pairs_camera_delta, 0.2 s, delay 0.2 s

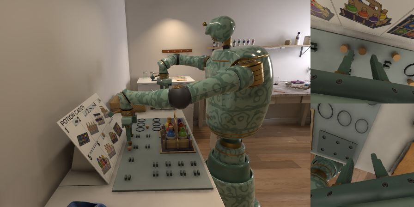R 63 -57 1221, 3 95 30, -58 -22 78, 42. L -135 170 914, 3 95 30, 0 -30 95, 40. Base. Camera 496, -3 -95 -30

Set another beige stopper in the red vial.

R: position x=+0 y=+0 z=+0 | L: position x=+1 y=+18 z=+6 rotation rx=+0.0 ry=-0.1 rz=+0.2 | base forward=+0 left=+0 turn_left=+0.0
